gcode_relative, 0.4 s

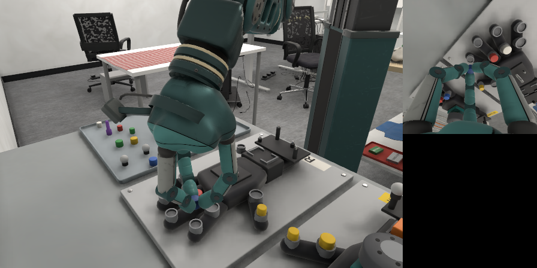R 258 574 92, 0 0 -100, -54 -84 0, 8, tips 0 -11 152, 11 7 152, -10 6 152. Base. Camera 211 845 332, 12 -88 -47, -99 -12 -3

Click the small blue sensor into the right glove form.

G91 G1 X1.0 Y-0.3 Z-26.3 A0.0 B0.0 C0.0 S0.0
